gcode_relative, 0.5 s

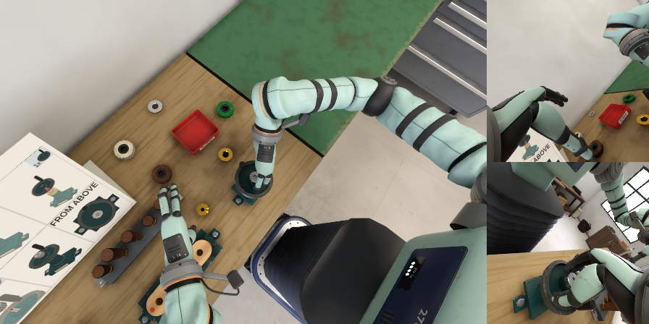R 431 -50 119, 0 0 -100, -54 84 0, 44, tips 12 13 105, 18 66 105, 3 73 106. L 498 142 212, 42 -39 -82, -78 32 -54, 81, tips 13 10 103, 18 -89 104, 3 -90 105. Base. Camera 399 123 710, 13 -26 -96, -77 -64 6

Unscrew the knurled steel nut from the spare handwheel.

T1 G91 G1 X13.1 Y-15.1 Z0.8 A0.0 B0.0 C0.0 S26.9
T1 M100 (middle) 0.7 -6.9 -1.0
T2 G91 G1 X-0.6 Y-0.9 Z0.4
